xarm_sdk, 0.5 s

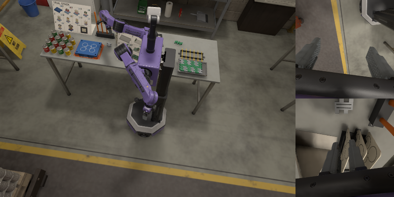R 502 -455 185, -17 -8 -98, 41 -91 0, 20. L -7 473 355, 0 0 -100, -29 -96 0, 94. Base. Camera -5 1051 1525, 1 -51 -86, -99 -14 7
right.set_servo_cartesian([502.2, -454.6, 185.1, 179.8, 10.6, 23.9])
right.set_gripper_position(182)
left.set_servo_cartesian([-7.2, 473.2, 355.1, -180.0, 0.0, -17.1])
left.set_gripper_position(850)
base.move(0.0, 0.0, 0.0)

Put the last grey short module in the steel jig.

right.set_servo_cartesian([528.4, -427.2, 82.0, 179.7, 12.6, 12.5])
left.set_servo_cartesian([-7.1, 472.4, 355.6, -180.0, 0.0, -17.1])
